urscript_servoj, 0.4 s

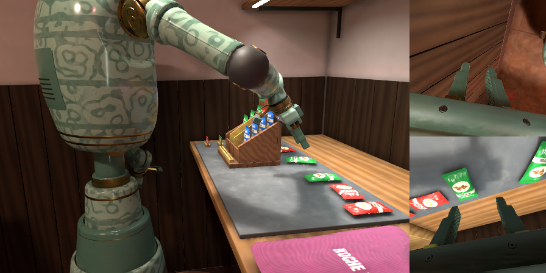R joints 24 63 -42 108 55 -87 -74, 451 -434 930, 42 -30 -86, 62 79 2, 57. L joints 5 16 -67 69 17 -103 65, 205 230 646, 16 58 -80, -57 -61 -56, 26. Torso joints 425. Base. Camera -414 -1008 1179, 62 75 -22, 77 -64 -2
servoj([0.4267, 1.1075, -0.7377, 1.8905, 0.9569, -1.5116, -1.2970]) # right
rq_move(124) # right
servoj([0.0951, 0.2810, -1.1690, 1.2108, 0.2980, -1.7901, 1.1306]) # left
rq_move(194) # left
set_torso([0.425])
set_base([0.000, 0.000, 0.0000])

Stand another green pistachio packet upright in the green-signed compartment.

servoj([0.5242, 1.0572, -0.7497, 1.4916, 1.1897, -1.3067, -1.7852]) # right
set_base([0.000, 0.000, 0.0004])
